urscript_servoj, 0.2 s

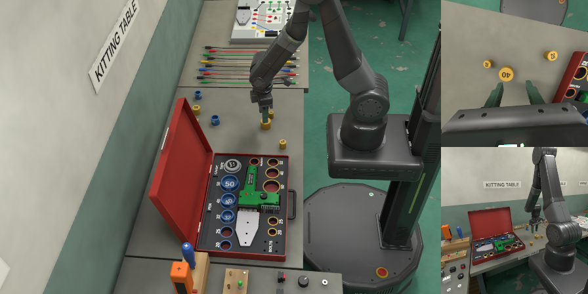R joints 4 34 114 0 32 -20, 404 -90 86, 0 0 -100, -26 97 0, 48. Torso joints 435. Base. Camera 313 1118 1191, 15 -68 -72, -99 -12 -9
servoj([0.0737, 0.5905, 1.9837, 0.0084, 0.5638, -0.3447])
rq_move(143)
set_torso([0.435])
set_base([0.000, 0.000, 0.0000])

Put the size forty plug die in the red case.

servoj([0.1327, 0.6241, 1.9847, -0.0067, 0.5288, -0.4345])
